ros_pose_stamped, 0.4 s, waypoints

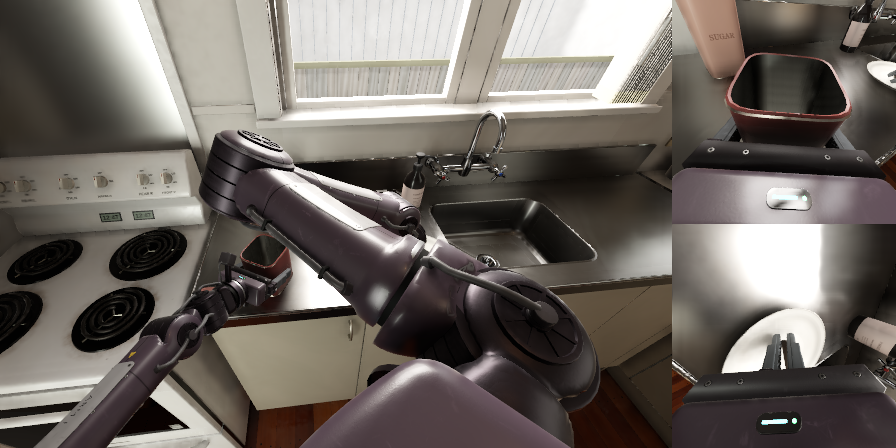R 294 -583 32, 20 -51 -84, 55 -65 52, 8. L 532 -323 48, 24 -89 -38, -96 -26 0, 94. Camera 109 -69 601, 47 -59 -66, -78 -63 0
right_pose: {position: {x: 0.2940, y: -0.5825, z: 0.0320}, orientation: {x: 0.908, y: 0.308, z: 0.011, w: 0.285}}
right_gripper: {position: 0.0080}
left_pose: {position: {x: 0.5321, y: -0.3225, z: 0.0480}, orientation: {x: 0.659, y: -0.504, z: 0.445, w: 0.338}}
left_gripper: {position: 0.0938}

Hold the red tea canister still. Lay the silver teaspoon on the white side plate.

right_pose: {position: {x: 0.2940, y: -0.5823, z: 0.0316}, orientation: {x: 0.908, y: 0.308, z: 0.011, w: 0.285}}
right_gripper: {position: 0.0220}
left_pose: {position: {x: 0.5320, y: -0.3224, z: 0.0480}, orientation: {x: 0.659, y: -0.504, z: 0.445, w: 0.338}}
left_gripper: {position: 0.0700}
